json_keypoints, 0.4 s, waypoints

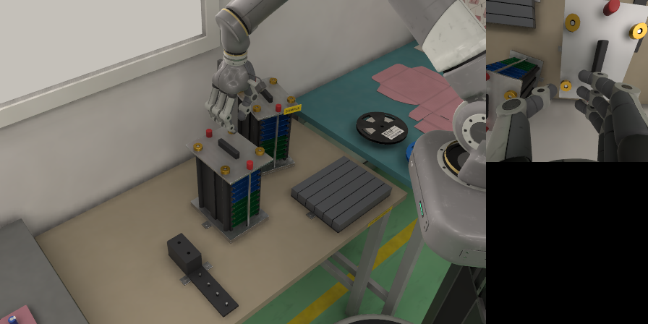R 570 -342 1062, 2 2 -100, 64 77 3, 34, tips 0 -30 176, 30 28 178, 0 28 178, -30 27 178. Base. Camera 419 706 1826, 9 -75 -66, -99 -13 1
{"arm": {"points": [567.8, -345.2, 1181.7, 552.3, -363.0, 1061.0, 587.1, -321.5, 1062.5], "thumb": [0.0, -29.7, 175.8], "index": [30.3, 27.6, 178.1], "middle": [0.0, 27.8, 177.6], "ring": [-30.3, 27.1, 177.7]}, "base": [0.0, 0.0, 0.000]}

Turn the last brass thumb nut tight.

{"arm": {"points": [577.3, -352.0, 1164.6, 578.7, -374.8, 1043.8, 574.7, -321.1, 1045.6], "thumb": [0.0, -30.2, 176.3], "index": [30.3, 27.2, 177.8], "middle": [0.0, 28.1, 177.6], "ring": [-30.3, 27.1, 177.6]}, "base": [-0.1, 0.0, 0.000]}
